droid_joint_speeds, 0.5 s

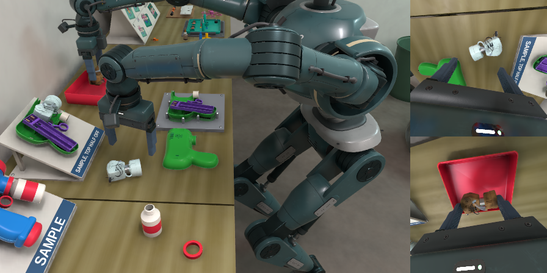R joints 107 26 -115 47 -67 88 -146, 618 -278 86, 0 0 -100, -29 -96 0, 77. L joints 119 22 -126 77 -55 73 -83, 543 137 84, 0 -6 -100, 83 -56 4, 92. Torso joints 248. Base. Camera 537 789 579, -20 -77 -60, -97 25 0

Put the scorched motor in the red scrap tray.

[0.00, 0.00, 0.00, 0.00, 0.00, 0.00, 0.00, 0.39, -0.10, -0.06, 0.05, -0.27, -0.09, 0.17, 0.08, 0.16, 0.001, 0.000, 0.000, 0.000]
